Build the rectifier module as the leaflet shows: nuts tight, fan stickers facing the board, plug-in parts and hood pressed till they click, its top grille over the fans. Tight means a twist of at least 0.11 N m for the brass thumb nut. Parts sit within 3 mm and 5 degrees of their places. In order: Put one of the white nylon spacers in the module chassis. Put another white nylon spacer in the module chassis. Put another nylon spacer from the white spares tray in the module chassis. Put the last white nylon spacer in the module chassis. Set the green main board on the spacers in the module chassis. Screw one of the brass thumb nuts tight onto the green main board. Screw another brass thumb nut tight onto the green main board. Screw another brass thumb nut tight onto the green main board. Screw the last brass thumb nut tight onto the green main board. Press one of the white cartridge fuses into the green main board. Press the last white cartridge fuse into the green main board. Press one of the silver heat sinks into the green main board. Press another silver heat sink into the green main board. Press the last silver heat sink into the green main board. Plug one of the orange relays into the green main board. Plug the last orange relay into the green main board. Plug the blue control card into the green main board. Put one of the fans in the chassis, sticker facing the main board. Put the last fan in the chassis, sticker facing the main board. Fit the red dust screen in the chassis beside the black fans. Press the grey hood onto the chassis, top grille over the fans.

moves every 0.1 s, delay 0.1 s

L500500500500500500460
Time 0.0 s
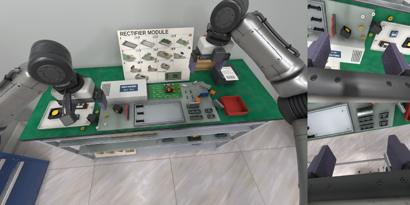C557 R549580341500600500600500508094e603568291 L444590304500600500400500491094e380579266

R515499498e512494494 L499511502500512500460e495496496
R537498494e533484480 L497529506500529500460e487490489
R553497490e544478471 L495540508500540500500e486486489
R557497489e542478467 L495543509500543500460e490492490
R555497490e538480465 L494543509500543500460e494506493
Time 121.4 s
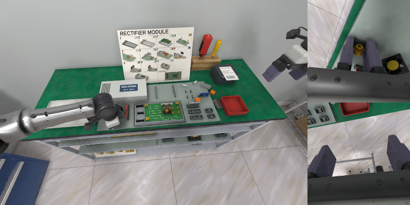C557 R615580329500600500600500508094e640560256 L452644310500600500463500593021e384577270

L500484500
L500477500500500500511
L500476500
L501481501
L501491500
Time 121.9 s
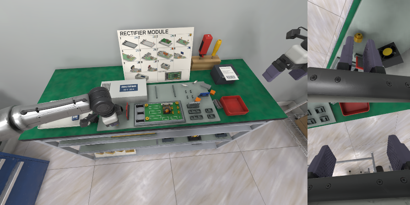C557 R615580329500600500600500508094e640560256 L452633310500600500463500593029e383573269

hold
hold
hold
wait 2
L500511501e501501501
L500520501
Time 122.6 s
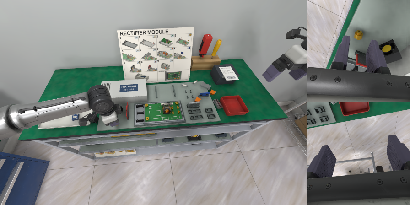C557 R615580329500600500600500508094e640560256 L452633310500600500463500593032e383573270

L500519500500501500500
L501515499
L500513500
L500512500
L500508500
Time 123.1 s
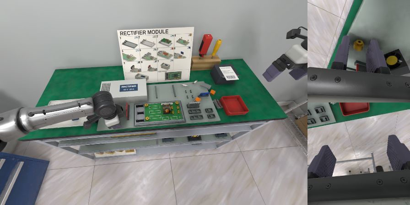C557 R615580329500600500600500508094e640560256 L452642310500600500464500593032e384577270

hold
hold
L499499500500500500468
hold
L500500500
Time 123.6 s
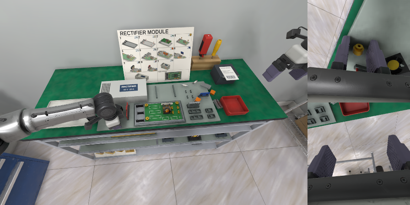C557 R615580329500600500600500508094e640560256 L452644310500600500463500593032e384577270

hold
hold
hold
hold
hold
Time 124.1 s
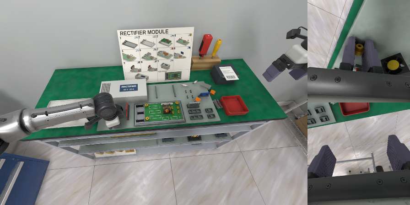C557 R615580329500600500600500508094e640560256 L452644310500600500463500593016e384577270

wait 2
L500492500
L500485500
L500492500
L500504500
L501509500
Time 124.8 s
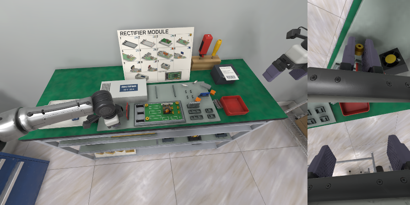C557 R615580329500600500600500508094e640560256 L452642310500600500463500593016e384576270

L501509500
L500506500
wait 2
L500500500500500500514
L500500500500500500505
hold
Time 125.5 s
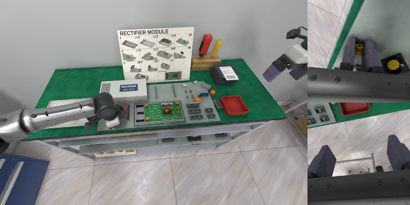C557 R615580329500600500600500508094e640560256 L453644310500600500463500593016e384577270

hold
hold
hold
L500498500
L500489500
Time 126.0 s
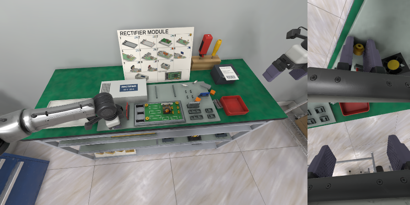C557 R615580329500600500600500508094e640560256 L453643310500600500463500593021e384577270

L500480500500500500511
L500476501
L500477500
L500486500e498489499
L500495500
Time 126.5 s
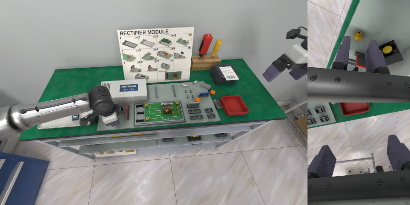C557 R615580329500600500600500508094e640561256 L452633310500600500463500593032e383572270

hold
hold
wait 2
L501500500500482500500
L502500501500465500500
L502500501501459500500
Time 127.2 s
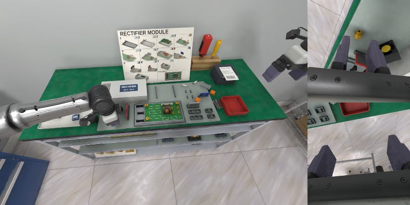C557 R615580329500600500600500508094e640560256 L453633310500600500447500585032e384572270

L502500501501459500500e501499501
L502500501500459500500
L502499501500458500500
L502499500500458500500
L502500500500459500500
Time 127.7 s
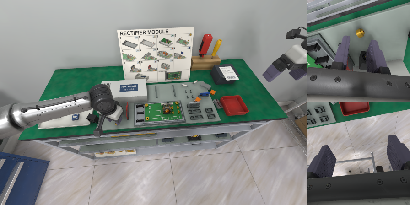C557 R615580329500600500600500508094e640560256 L454633311500600500402500522032e384573270

L501500501500459500500e501499501
L501500501500459500500
L502499501500459500500
L502500501500458500500
L502500501501458500500
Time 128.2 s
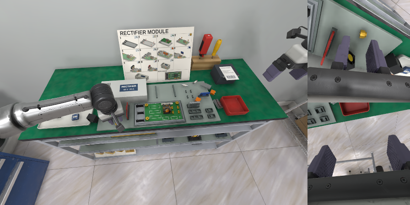C557 R615579329500600500600500508094e640560256 L455632311500600500416499446032e385574271

L502500500501459500500e500500500
L502499500500459500500
L502500501500459500500
L502500501500459500500
L502500501500461499500e501499501
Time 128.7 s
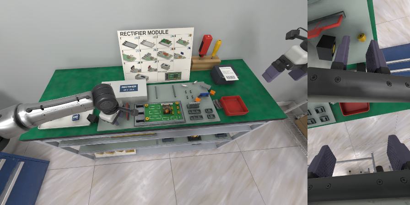C557 R615580329500600500600500508094e640561256 L456633312499600500478500402032e386576271

L501500500500473499500
L500500500500487500500
L500500500500493501500
L501501500500494500500
L500501501500494500500
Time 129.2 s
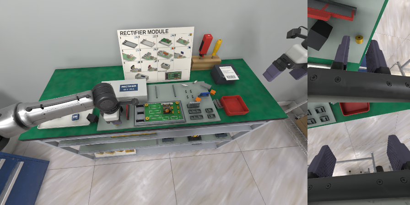C557 R615579329500600500600500508094e640560256 L456632312500600500515500401032e386574272

L500500501500494500500
L500500500501495500500
L501501500501495500500e500510499
L501501500500494500500e500525497
L503501500500495500500e502537496
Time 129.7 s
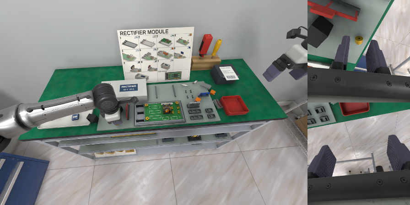C557 R615580329500600500600500508094e640560256 L457633312500600500527500404032e386580271

L506500500501496500500e510558494
L502500500500495500500e517574489
L496502499499494500500e515559487
L495503499e508527493
L497501501500499501500
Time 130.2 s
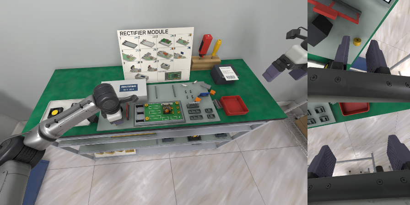C557 R615580329500600500600500508094e640560256 L457633312500600500535500406032e392607267

hold
L501499500
hold
L500502500
L499511500
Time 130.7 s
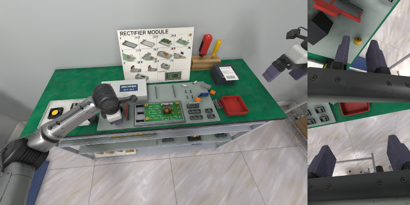C557 R615580329500600500600500508094e640560256 L457633312500600500535500407032e392607267

L500518499
L500518499
L500514500
L500511500
L500510500
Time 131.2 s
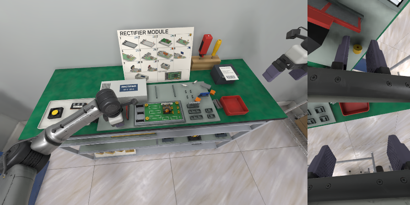C557 R615580329500600500600500508094e640560256 L457642312500600500535500406032e392611265

L500506500
L500502500
L500500500500499500468
hold
hold
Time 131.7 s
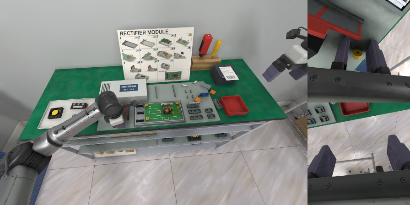C557 R615580329500600500600500508094e640560256 L457643312500600500536500407032e392612264

hold
hold
hold
hold
hold
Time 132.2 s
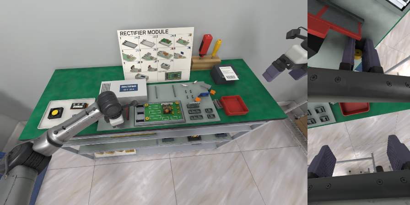C557 R615580329500600500600500508094e640560256 L457643312500600500536500407016e392612264

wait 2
L501490501503501493500
L503482501506501485500
L504486500509500476500
L506494499511500468500
L507496499513501465500e475519458
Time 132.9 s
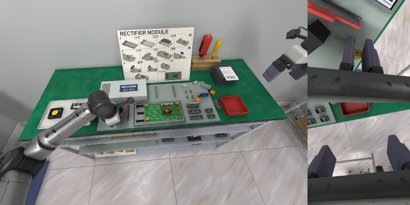C557 R615580329500600500600500508094e640560256 L458638312527596510536500407016e384616254

L507495500513501464500e479519457
L506494500513501464500
L505495500513501466500
L503500500510500474500
L501505500506499484500
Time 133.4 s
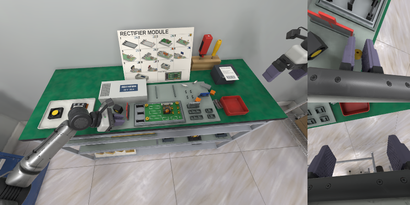C557 R615580329500600500600500508094e640560256 L461635312580553528534500406016e378627234

L501509500503499492500
L501510500
L500507500
hold
hold
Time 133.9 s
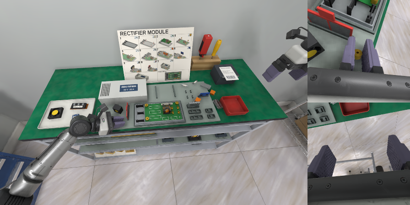C557 R615580329500600500600500508094e640560256 L462639312583547530534500406016e379630230

hold
L501500500500501500515
L501500500500501500511
L500500500
hold
hold
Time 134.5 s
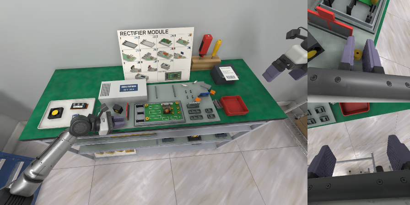C557 R615580329500600500600500508094e640560256 L462639312583547530534500406027e379630231

hold
L500496500
L500489500
L500483500499500504505
L500481500497500511500
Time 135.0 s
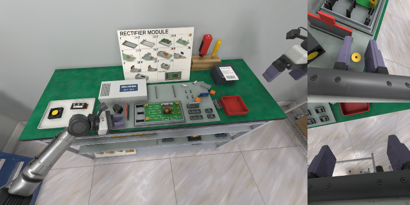C557 R615580329500600500600500508094e640560256 L462635312582549529534500406027e378628233

L499485500494501520500
L498493500491502529500
L498498500490502534500
L497499500489502536500
L496499499489502536500
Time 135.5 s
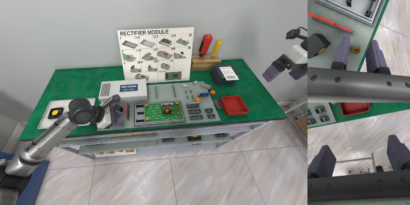C557 R615580329500600500600500508094e640560256 L461631312545588516530502405032e381614252

L496498499488503536500
L496502499489503530500
L498510499493502520500
L499514498496501511500
hold
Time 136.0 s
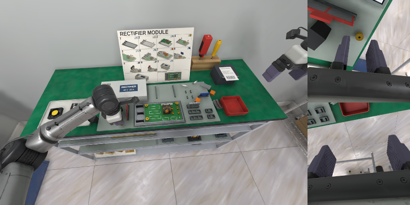C557 R615580329500600500600500508094e640560256 L459634311501600500526500403032e392607267

hold
L500500501500500500500
hold
L499505499500506500500
L498513499500515500500
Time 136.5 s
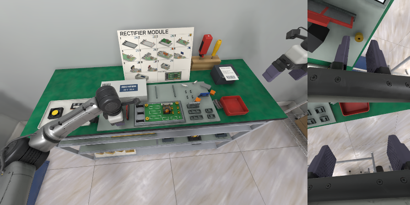C557 R615580329500600500600500508094e640560256 L459635311500600500522500403032e392607267

L497518499500515500500
L498517499500508500500
L500511500500502500468
L501505500
hold
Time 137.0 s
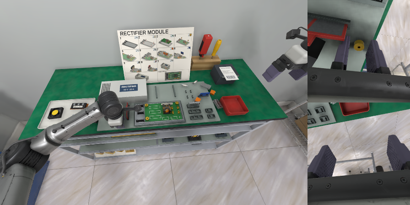C557 R615580329500600500600500508094e640560256 L458642311500600500509500400032e392609265

hold
hold
hold
hold
hold
hold
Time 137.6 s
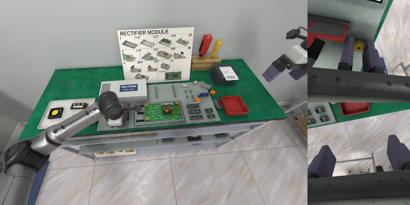C557 R615580329500600500600500508094e640560256 L458642311500600500509500400017e392609265

hold
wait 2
L500483500e498490504
L502467500e500483509
L511464503e507480515
L524471503500501500500e515477521
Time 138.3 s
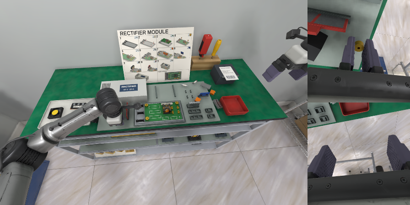C557 R615580329500600500600500508094e640560256 L460631311500600500509500400017e393603269

L540483505500502500500e528483525
L551493506500502500500
L556497506500502500500
L556498506500502500500
L555498506500502500500
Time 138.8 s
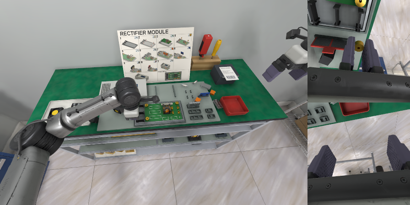C557 R615580329500600500600500508094e640560256 L487626314499600500505500400017e414599282

L554497506
L555497506501502499500e549492512
L556498506501502499500e551490510
L555498507500502500500
L554499507500502499500
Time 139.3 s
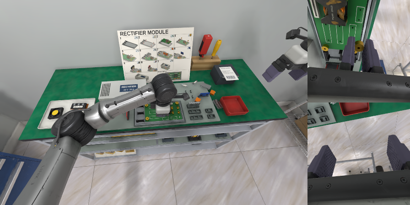C557 R615580329500600500600500508094e640560256 L514625317499600500502500400017e443595288

L547506506501502499500
L537515504
L520523502
L506526501
L499518501
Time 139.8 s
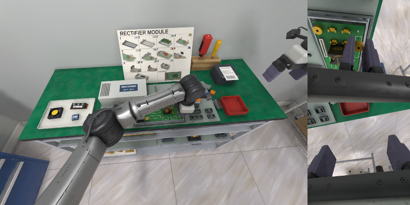C557 R615580329500600500600500508094e640560256 L533633319500600500500500400017e459597286

hold
L500501501
hold
hold
L500503500
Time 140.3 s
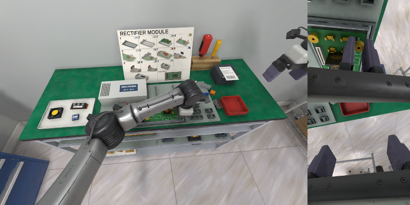C557 R615580329500600500600500508094e640560256 L533635319500600500500500400017e459598286

L500507500500500501500
L500508500
L500506500e500499500
L500503500
L500501500
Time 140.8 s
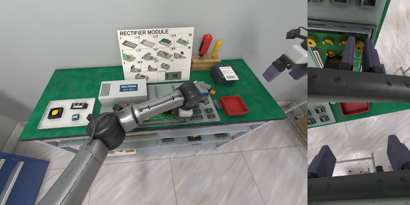C557 R615580329500600500600500508094e640560256 L533638319499600500500500400017e460599285

hold
hold
L500501500500521500500
L500501500500542500500
L500501500500548500500
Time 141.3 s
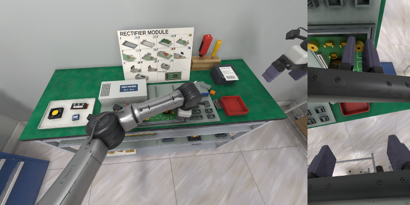C557 R615580329500600500600500508094e640561256 L533638319499600500470500405017e459598286

L500501500500549500500
L500501500499549500500e497491503
L500501500499549500500
L500501500500549500500
L500501500500546500514
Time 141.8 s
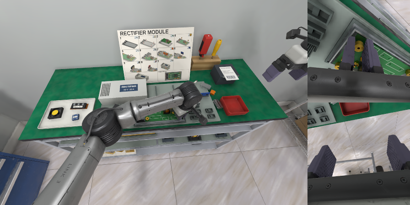C557 R615580329500600500600500508094e640560256 L533638319500600500403500475017e458594287

L500501500500529500504
hold
hold
L500500502500500500500
L497501508
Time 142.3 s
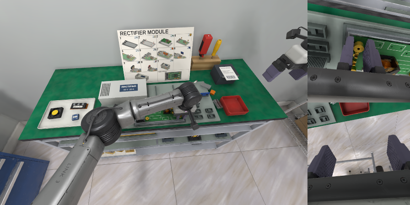C557 R615580329500600500600500508094e640560256 L533639320500600500400500492021e458593287

L495501511
L497501495e494499501
L500501478e491501501
L504501480
L507501494
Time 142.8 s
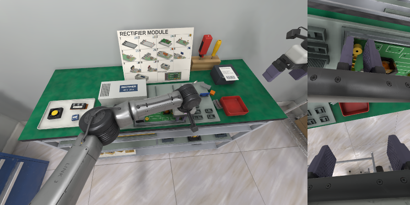C557 R615580329500600500600500508094e640560256 L534639316500600500400500492021e456593288

L505500514
L501499527
L497499521
L494499506
L495499485
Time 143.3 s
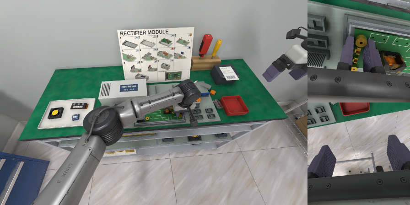C557 R615580329500600500600500508094e640560256 L532639322500600500400500491021e459592287

L499500472
L505501479
L507501495
L505500515
L500500527
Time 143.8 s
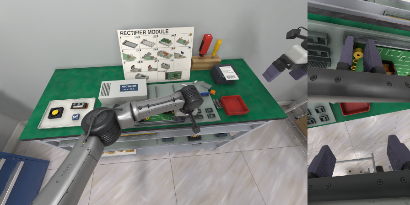C557 R615580329500600500600500508094e640560256 L534639318499600500400499491022e459593287

L496499521
L494499506
L495500486e488500502
L499501473
L505501479
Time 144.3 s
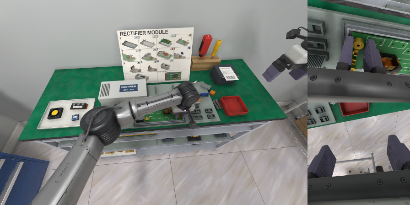C557 R615580329500600500600500508094e640560256 L533639316500600501400500492021e456593287

L507501494
L505500514
L500499528
L497499522
L494499506
